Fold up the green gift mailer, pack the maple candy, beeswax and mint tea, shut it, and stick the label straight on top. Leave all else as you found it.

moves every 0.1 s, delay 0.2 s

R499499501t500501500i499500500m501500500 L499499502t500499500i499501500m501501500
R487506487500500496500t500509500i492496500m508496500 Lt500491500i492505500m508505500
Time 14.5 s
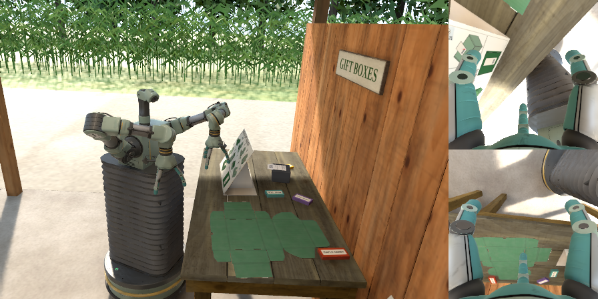C521 R443676583500600500539500592142t500418647i571541647m429541647e374606572 L494677656500600500461500408142t500582647i571459647m429459647e500624726

R468518464501499489500t500512500i490494500m510494500 Lt500488500i490506500m510506500
R457528451504498483500t500511500i491494500m509494500 Lt500489500i490505500m510505500
R460532451506496480500t500507499i491495499m509495499 L498498500t500492500i490505500m509505500
R470532460508495480500t500506500i491495500m509495500e439601475 Lt500494500i490505500m510505500
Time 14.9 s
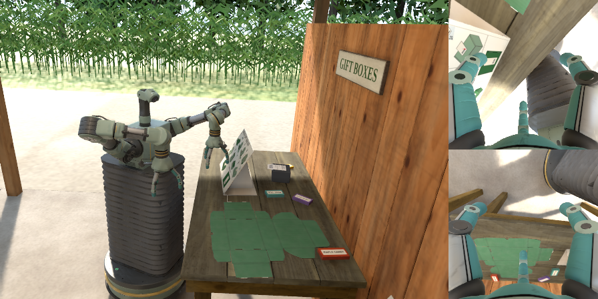C521 R437680574509600502539495592124t500430647i561535647m439535647e361615566 L494677657500600500461500408124t500570647i561465647m439465647e500624726

R485526471507495482500t500505500i491495500m509495500e461599480 Lt500495500i491506500m509506500
R498520481507495484500t500506500i490494500m510494500e478577487 Lt500494500i491506500m509506500
R505515487507495485500t500507500i490494500m510494500e486540497 Lt500493500i490506500m510506500
R510513489508495483500t500508500i490494500m510494500e484510505 Lt500492500i490506500m510505500
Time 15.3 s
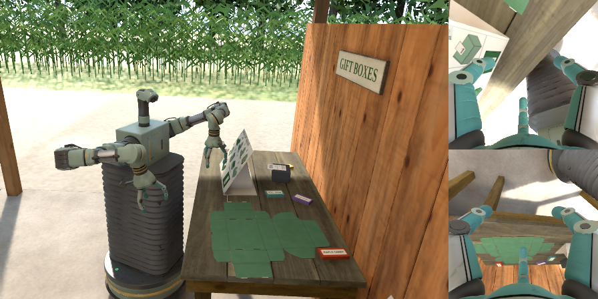C521 R431689563529595512531479593102t500438647i549529647m451529647e345646559 L494677656500600500461500408101t500562647i549472647m450472647e500624726

R511513488509495479500t500508500i490494500m510494500 Lt500492500i490506500m510506500
R511513488510496475500t500508500i490494500m510494500 Lt500492500i490506500m510506500
R511513488509498471500t500508500i490494500m510494500 Lt500492500i489506500m510506500
R511514489508502468500t500509500i489494500m511494500 Lt500491500i489506500m511506500
